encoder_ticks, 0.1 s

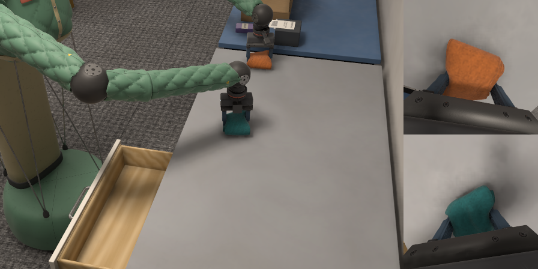R joints 73 3 -93 64 76 -79 -62, 861 184 792, 1 0 -100, 83 56 0, 68. L joints 49 70 -64 90 76 -77 -42, 727 624 792, 0 0 -100, -87 -50 0, 81. Torso joints 715. Base. Camera 1544 -1104 1919, -42 65 -63, 84 54 -1
2882,2084,995,2771,2910,1148,1342,68,2602,2839,1322,3066,2912,1177,1574,81,715,0,0,2048

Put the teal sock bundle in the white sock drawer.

2881,2085,995,2772,2910,1149,1341,59,2602,2838,1320,3067,2909,1176,1576,70,714,0,0,2048
